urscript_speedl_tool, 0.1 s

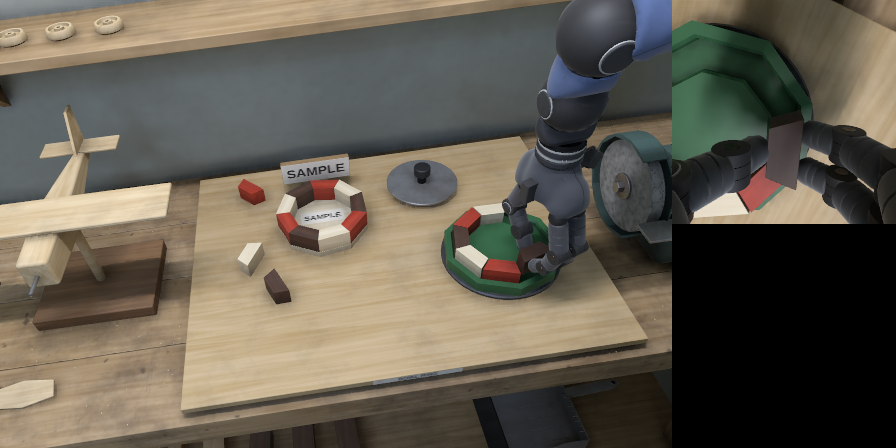R 253 638 589, 0 100 2, 46 1 -89, 19, tips 0 -22 176, 15 21 178, -15 20 178. Base. Camera 737, -5 69 72, 100 8 0

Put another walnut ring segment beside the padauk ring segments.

speedl(in_tool([-0.005, -0.003, 0.063, 0.00, 0.00, 0.00]), a=5)
rq_move(247)
set_thumb([0.000, 0.000, 0.000])
set_index([0.000, 0.000, 0.000])
set_middle([0.000, 0.000, 0.000])
set_base([0.000, 0.000, 0.00])
